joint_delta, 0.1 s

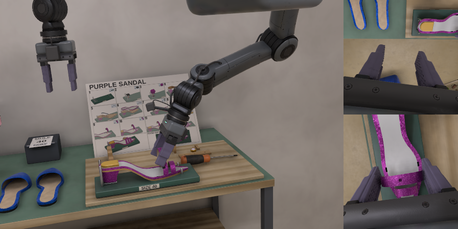R joints 25 36 -72 102 -28 -40 -129, 367 -34 89, 29 40 -87, 82 -58 0, 73. L joints 104 30 -117 96 -69 9 -70, 509 175 335, 1 -1 -100, -71 -71 0, 56. Torso joints 664. Base. Camera -415 716 504, 67 -70 -25, -74 -67 -7

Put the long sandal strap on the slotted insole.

R501498500496501502499497 B500500500
